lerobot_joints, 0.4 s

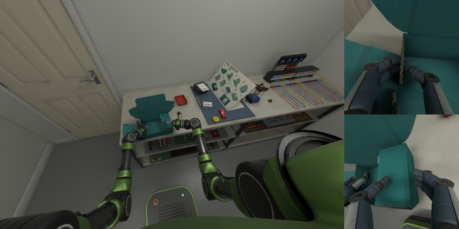R joints 4 2 94 71 -69 62, 611 -109 88, 65 34 -68, 8 -92 -39, 49, tips 0 -34 146, 12 32 147, -12 32 147. L joints -5 4 84 51 -45 55, 662 125 28, 79 5 -61, 6 -100 0, 0, tips 0 6 143, 12 -8 145, -12 -8 146. Torso joints 644. Base. Head -12 52. Camera 102 -18 844, 60 -13 -79, -21 -98 0
{"right_j1.pos": 4.2, "right_j2.pos": 1.6, "right_j3.pos": 94.4, "right_j4.pos": 70.9, "right_j5.pos": -69.1, "right_j6.pos": 62.4, "right_grip.pos": 39, "right_thumb_x.pos": 0.0, "right_thumb_y.pos": -34.4, "right_thumb_z.pos": 145.9, "right_index_x.pos": 11.5, "right_index_y.pos": 31.9, "right_index_z.pos": 146.6, "right_middle_x.pos": -11.5, "right_middle_y.pos": 31.6, "right_middle_z.pos": 146.8, "left_j1.pos": -4.9, "left_j2.pos": 3.9, "left_j3.pos": 83.8, "left_j4.pos": 51.1, "left_j5.pos": -44.7, "left_j6.pos": 54.5, "left_grip.pos": 0, "left_thumb_x.pos": 0.0, "left_thumb_y.pos": 5.8, "left_thumb_z.pos": 143.1, "left_index_x.pos": 11.5, "left_index_y.pos": -8.2, "left_index_z.pos": 144.7, "left_middle_x.pos": -11.5, "left_middle_y.pos": -8.2, "left_middle_z.pos": 145.8, "t1.pos": 644.3, "forward.pos": 0.0, "left.pos": 0.0, "turn_left.pos": 0.0, "pan.pos": -11.9, "tilt.pos": 51.9}

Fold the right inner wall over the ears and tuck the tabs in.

{"right_j1.pos": 0.1, "right_j2.pos": 7.8, "right_j3.pos": 85.2, "right_j4.pos": 64.2, "right_j5.pos": -63.3, "right_j6.pos": 57.7, "right_grip.pos": 40, "right_thumb_x.pos": 0.0, "right_thumb_y.pos": -35.6, "right_thumb_z.pos": 145.5, "right_index_x.pos": 11.5, "right_index_y.pos": 32.0, "right_index_z.pos": 146.6, "right_middle_x.pos": -11.5, "right_middle_y.pos": 31.7, "right_middle_z.pos": 146.7, "left_j1.pos": -4.5, "left_j2.pos": 3.7, "left_j3.pos": 81.2, "left_j4.pos": 55.6, "left_j5.pos": -43.4, "left_j6.pos": 48.3, "left_grip.pos": 0, "left_thumb_x.pos": 0.0, "left_thumb_y.pos": -12.4, "left_thumb_z.pos": 132.9, "left_index_x.pos": 11.5, "left_index_y.pos": 8.7, "left_index_z.pos": 137.8, "left_middle_x.pos": -11.5, "left_middle_y.pos": 8.4, "left_middle_z.pos": 138.1, "t1.pos": 643.3, "forward.pos": 0.0, "left.pos": 0.2, "turn_left.pos": 0.0, "pan.pos": -11.8, "tilt.pos": 52.0}
